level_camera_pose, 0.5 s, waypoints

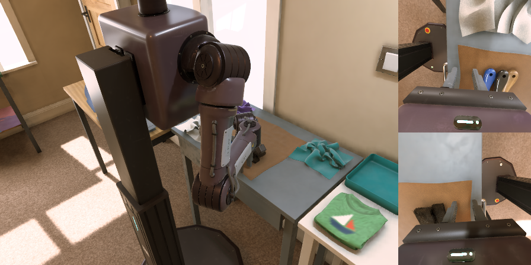R 101 788 824, 0 100 0, -79 0 -62, 36. L -10 788 965, 1 100 0, 79 0 61, 36. Base. Camera 1613, -6 59 80, 100 10 0
R525697456500600500421500438036 L497697491501600500579500561036 B500500500

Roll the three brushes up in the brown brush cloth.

R525699456500600500421500438036 L497699491500600499579501562036
